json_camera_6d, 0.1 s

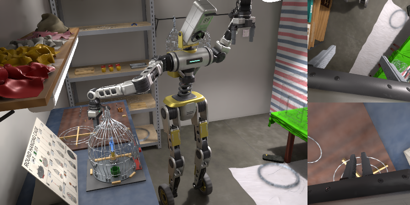R -335 151 1532, 1 95 31, -15 31 -94, 14. L 483 -335 1414, 6 92 38, 91 -20 36, 110. Base. Camera 791, -6 -92 -38
{"right": {"position": [-0.335, 0.151, 1.532], "rotation": [0.989, 0.036, -0.142, -0.146, 0.312, -0.939], "gripper": 0.014}, "left": {"position": [0.483, -0.335, 1.414], "rotation": [-0.407, -0.329, 0.852, 0.912, -0.203, 0.358], "gripper": 0.110}, "base": [0.000, 0.000, 0.000]}

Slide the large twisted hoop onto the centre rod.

{"right": {"position": [-0.336, 0.152, 1.532], "rotation": [0.989, 0.035, -0.141, -0.145, 0.313, -0.939], "gripper": 0.014}, "left": {"position": [0.482, -0.335, 1.414], "rotation": [-0.407, -0.329, 0.852, 0.912, -0.203, 0.357], "gripper": 0.110}, "base": [0.049, -0.003, -0.118]}
